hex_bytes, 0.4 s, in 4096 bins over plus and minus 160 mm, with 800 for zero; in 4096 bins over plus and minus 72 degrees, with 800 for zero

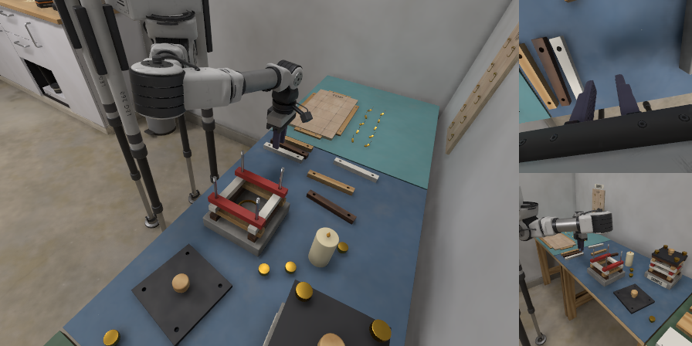R 93 503 682, 0 100 0, -51 0 -86, 29. Base. Camera 613, 4 69 73, 100 -6 0

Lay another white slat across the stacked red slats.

7954E3A09800800800BCD800800800
